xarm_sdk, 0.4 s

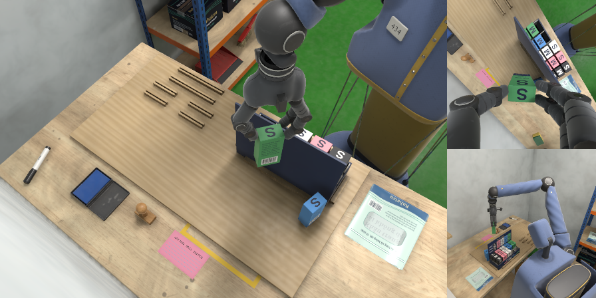R 708 30 1277, 1 1 -100, -91 41 -1, 49, tips 0 -35 176, 15 36 178, -15 36 178. Base. Camera 1016 327 1916, -28 -43 -86, -80 60 -5
arm.set_servo_cartesian([707.9, 29.7, 1276.5, -179.6, 0.9, -114.3])
arm.set_gripper_position(273)
arm.move_thumb(0.0, -35.4, 176.3)
arm.move_index(15.2, 35.8, 178.3)
arm.move_middle(-15.2, 36.3, 177.9)
base.move(0.0, 0.0, 0.0)

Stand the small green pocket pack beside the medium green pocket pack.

arm.set_servo_cartesian([632.0, -55.1, 1309.7, -180.3, 0.5, -134.3])
arm.set_gripper_position(192)
arm.move_thumb(0.0, -27.8, 174.8)
arm.move_index(15.2, 29.7, 177.2)
arm.move_middle(-15.2, 30.5, 176.9)
base.move(0.0, -0.1, 0.0)
